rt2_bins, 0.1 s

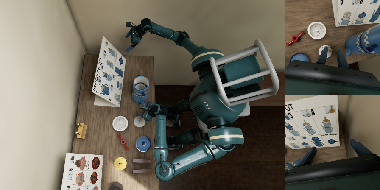R 510 -471 247, 57 2 -82, 3 -100 -1, 110. L 419 3 169, 45 -22 -86, -44 -90 0, 30. Base. Camera 487 318 1250, -7 -37 -93, -100 3 6

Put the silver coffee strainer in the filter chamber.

0 128 128 128 128 128 128 0 128 134 115 128 128 126 179 128 128 128
